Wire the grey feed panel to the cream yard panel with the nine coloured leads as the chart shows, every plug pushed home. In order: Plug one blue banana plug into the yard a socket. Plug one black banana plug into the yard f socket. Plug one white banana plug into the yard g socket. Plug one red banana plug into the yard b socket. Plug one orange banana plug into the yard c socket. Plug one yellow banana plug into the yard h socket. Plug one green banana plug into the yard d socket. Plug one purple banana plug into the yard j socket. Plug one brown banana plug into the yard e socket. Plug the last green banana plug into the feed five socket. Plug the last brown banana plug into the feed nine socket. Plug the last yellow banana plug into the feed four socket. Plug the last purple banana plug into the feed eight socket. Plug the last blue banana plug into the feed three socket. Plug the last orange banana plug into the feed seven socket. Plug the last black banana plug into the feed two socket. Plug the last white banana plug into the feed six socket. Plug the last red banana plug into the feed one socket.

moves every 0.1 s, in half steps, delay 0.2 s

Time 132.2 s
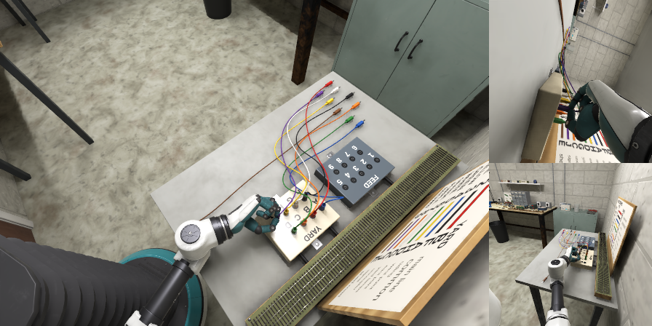C561 R515656293593529477529482594000t516539606i519554608m507545562r490543556l478542551e424638214

hold
R496492500t503511494i502489494
Rt503509495i502490495
Rt503511494i502489494
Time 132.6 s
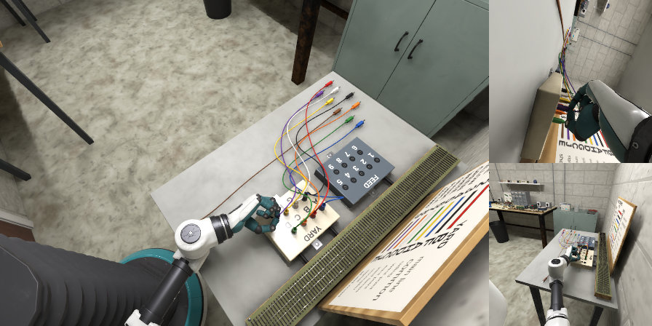C561 R515656293593530477529483594000t516539606i519553608m507545562r490543556l478542551e423638214

R497494501t503513492i502488492
Rt503511493i502490493m500500501r500500501
R497498501t501505496i500497496m500499505r500499502l501499503
Rt501497500i499506499m500497507r500499505l501497505
R496496500t501494501i499509500m500499510r500498506l500498504
